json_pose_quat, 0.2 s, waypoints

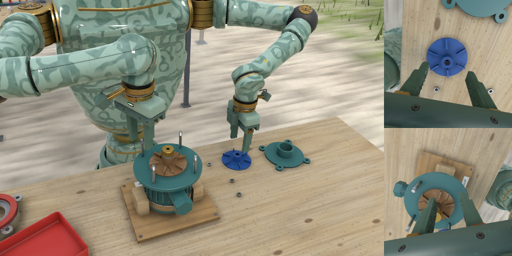R 445 -65 226, -1 -1 -100, -88 -48 1, 39. L 369 259 78, 1 0 -100, 100 -1 1, 64. Base. Camera 1072 -221 720, -74 34 -58, 39 92 4
{"right": {"position": [0.445, -0.065, 0.226], "rotation": [0.005, 0.860, -0.511, -0.001], "gripper": 0.039}, "left": {"position": [0.369, 0.259, 0.078], "rotation": [0.003, 0.711, 0.703, 0.006], "gripper": 0.064}, "base": [0.000, 0.000, 0.000]}

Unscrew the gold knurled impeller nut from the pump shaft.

{"right": {"position": [0.456, -0.017, 0.224], "rotation": [0.002, 0.740, -0.672, 0.003]}, "left": {"rotation": [0.003, 0.711, 0.703, 0.005]}}
